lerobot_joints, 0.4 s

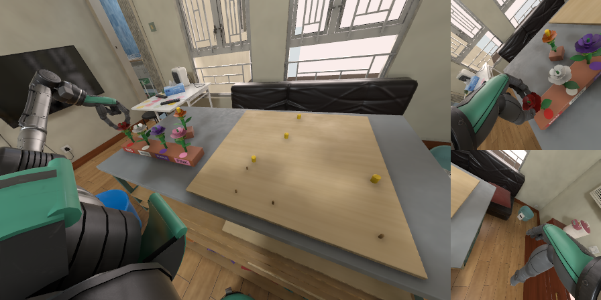R joints 123 73 -66 108 87 -98 34, 482 -323 1134, 0 0 -100, 100 0 0, 96, tips 15 -12 123, 21 106 124, 4 106 125, -13 107 122, -28 104 102. L joints 126 108 -73 51 91 -91 -52, 231 793 982, 3 1 -100, -99 -10 -3, 32, tips 16 -22 125, 24 -70 126, 6 -69 126, -10 -41 62, -21 -40 56. Torso joints 164. Base. Head 45 30. Camera 165 64 1215, 48 61 -62, 69 -71 -16
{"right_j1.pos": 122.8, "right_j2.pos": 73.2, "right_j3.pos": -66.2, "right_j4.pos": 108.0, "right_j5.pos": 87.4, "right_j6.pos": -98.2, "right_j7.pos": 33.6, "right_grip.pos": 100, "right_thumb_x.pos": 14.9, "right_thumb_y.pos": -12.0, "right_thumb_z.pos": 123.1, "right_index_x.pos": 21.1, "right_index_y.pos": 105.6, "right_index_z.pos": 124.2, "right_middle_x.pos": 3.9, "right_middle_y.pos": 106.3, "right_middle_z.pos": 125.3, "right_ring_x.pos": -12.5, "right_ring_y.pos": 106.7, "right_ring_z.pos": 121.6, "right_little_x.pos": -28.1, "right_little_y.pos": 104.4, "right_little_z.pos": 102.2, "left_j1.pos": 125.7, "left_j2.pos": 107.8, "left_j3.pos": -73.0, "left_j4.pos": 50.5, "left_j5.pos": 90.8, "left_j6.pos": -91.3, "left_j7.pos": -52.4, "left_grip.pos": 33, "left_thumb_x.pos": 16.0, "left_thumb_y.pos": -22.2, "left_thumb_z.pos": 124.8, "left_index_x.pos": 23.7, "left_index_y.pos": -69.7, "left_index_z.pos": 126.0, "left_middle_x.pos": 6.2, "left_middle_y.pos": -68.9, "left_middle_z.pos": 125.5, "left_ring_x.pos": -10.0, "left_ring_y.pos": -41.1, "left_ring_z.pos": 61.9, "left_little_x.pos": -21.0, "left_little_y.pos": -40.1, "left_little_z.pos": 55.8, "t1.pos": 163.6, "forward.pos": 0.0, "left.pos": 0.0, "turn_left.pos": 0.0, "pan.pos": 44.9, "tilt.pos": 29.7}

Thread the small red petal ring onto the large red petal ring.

{"right_j1.pos": 122.8, "right_j2.pos": 73.2, "right_j3.pos": -66.2, "right_j4.pos": 108.0, "right_j5.pos": 87.4, "right_j6.pos": -98.2, "right_j7.pos": 33.6, "right_grip.pos": 100, "right_thumb_x.pos": 14.9, "right_thumb_y.pos": -12.0, "right_thumb_z.pos": 123.1, "right_index_x.pos": 21.1, "right_index_y.pos": 105.6, "right_index_z.pos": 124.2, "right_middle_x.pos": 3.9, "right_middle_y.pos": 106.3, "right_middle_z.pos": 125.3, "right_ring_x.pos": -12.6, "right_ring_y.pos": 106.7, "right_ring_z.pos": 121.6, "right_little_x.pos": -28.1, "right_little_y.pos": 104.3, "right_little_z.pos": 102.2, "left_j1.pos": 125.7, "left_j2.pos": 107.8, "left_j3.pos": -73.0, "left_j4.pos": 50.5, "left_j5.pos": 90.8, "left_j6.pos": -91.3, "left_j7.pos": -52.4, "left_grip.pos": 38, "left_thumb_x.pos": 15.8, "left_thumb_y.pos": -19.5, "left_thumb_z.pos": 125.0, "left_index_x.pos": 23.9, "left_index_y.pos": -72.5, "left_index_z.pos": 126.2, "left_middle_x.pos": 6.2, "left_middle_y.pos": -71.4, "left_middle_z.pos": 125.6, "left_ring_x.pos": -10.2, "left_ring_y.pos": -40.4, "left_ring_z.pos": 62.6, "left_little_x.pos": -20.6, "left_little_y.pos": -40.1, "left_little_z.pos": 55.6, "t1.pos": 163.6, "forward.pos": 0.0, "left.pos": 0.0, "turn_left.pos": 0.0, "pan.pos": 44.9, "tilt.pos": 29.7}
